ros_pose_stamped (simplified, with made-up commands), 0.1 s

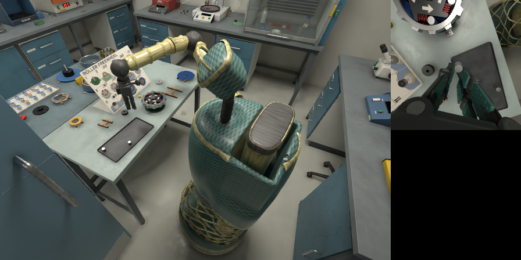R 617 59 132, 1 1 -100, -81 59 0, 17. Base. Camera -162 536 837, 38 -56 -74, -82 -57 2
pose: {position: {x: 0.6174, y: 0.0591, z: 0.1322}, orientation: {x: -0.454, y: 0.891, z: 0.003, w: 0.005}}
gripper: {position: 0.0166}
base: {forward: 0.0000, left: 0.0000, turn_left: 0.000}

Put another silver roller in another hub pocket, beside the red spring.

pose: {position: {x: 0.6354, y: 0.0077, z: 0.1300}, orientation: {x: -0.519, y: 0.855, z: 0.000, w: 0.004}}
gripper: {position: 0.0099}
